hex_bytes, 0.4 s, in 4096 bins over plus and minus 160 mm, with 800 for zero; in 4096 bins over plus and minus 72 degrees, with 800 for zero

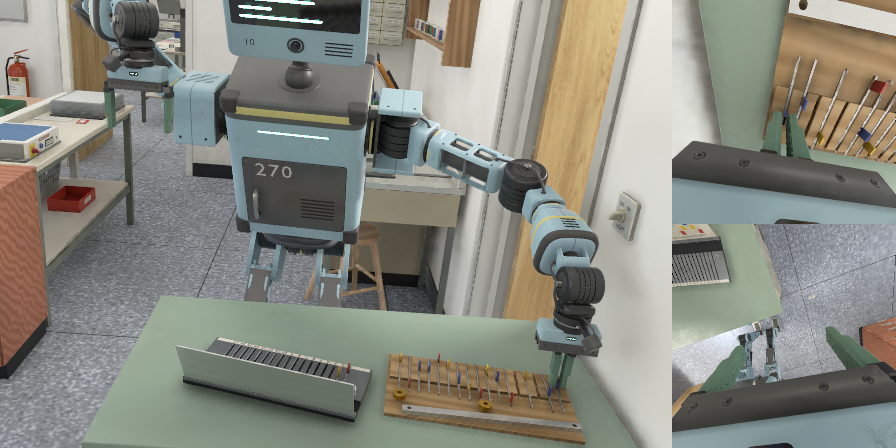R -387 307 1322, 0 100 0, -99 0 10, 110. L 498 699 1078, 0 100 -1, -99 1 13, 8. Base. Camera 1477, 3 35 94, 100 -8 0

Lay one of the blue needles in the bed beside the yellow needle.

8008008008008008000007FE7FC80E800800800FFE800800800
